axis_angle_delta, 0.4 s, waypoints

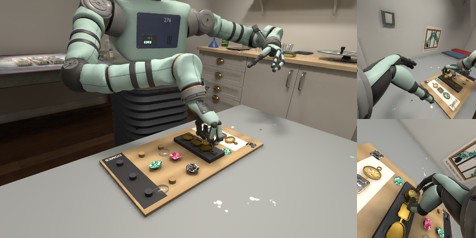R 576 -83 39, 0 0 -100, 100 6 0, 9, tips 16 24 91, 16 53 92, 5 37 53. L 480 199 205, 3 -80 -60, -99 5 -13, 81, tips 13 10 103, 18 -89 104, 3 -89 105. Camera 945 -399 316, -78 48 -40, 51 86 4

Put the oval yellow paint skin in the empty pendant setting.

right position: 0.1 -0.1 -1.3; rotation: -0.12 -0.10 0.99 3.1; gripper: 0.0; thumb: 0.0 0.8 -0.4; index: 0.1 -0.8 -0.4; middle: 0.0 0.0 0.0
left position: 0.0 0.0 0.0; rotation: 0.97 0.16 0.16 0.1
